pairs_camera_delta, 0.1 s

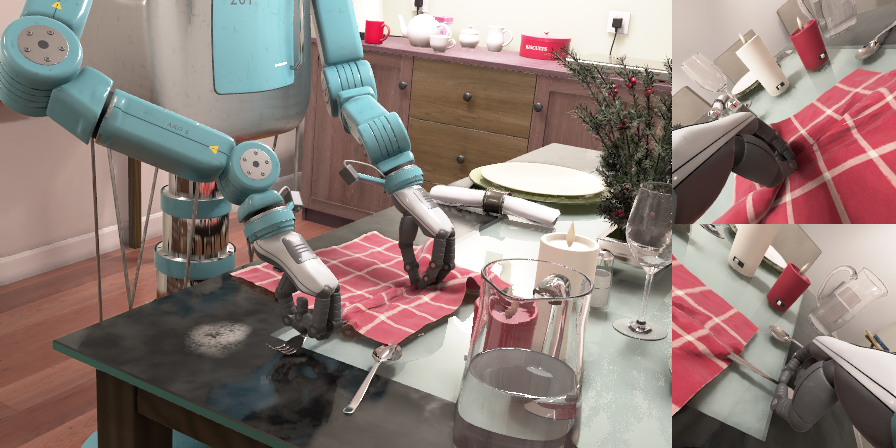R -36 146 1115, -6 95 31, 73 25 -64, 0, tips 18 37 106, 20 51 108, 6 44 67. L 126 83 1334, -12 97 21, -82 -22 53, 0, tips 18 -42 122, 21 -56 124, 4 -54 123. Base. Camera 490, 6 -95 -30

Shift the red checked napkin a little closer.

R: position x=-5 y=+2 z=-7 rotation rx=-0.2 ry=+0.0 rz=+0.2 grip=+1 thumb thumb_x=+0 thumb_y=+4 thumb_z=-2 index index_x=+0 index_y=-4 index_z=-3 middle middle_x=+0 middle_y=+0 middle_z=+1 | L: position x=+2 y=+2 z=+5 rotation rx=+0.6 ry=-0.1 rz=-0.1 thumb thumb_x=+0 thumb_y=-13 thumb_z=-5 index index_x=-1 index_y=+12 index_z=-4 middle middle_x=+0 middle_y=+2 middle_z=-1 | base forward=+0 left=+0 turn_left=+0.0
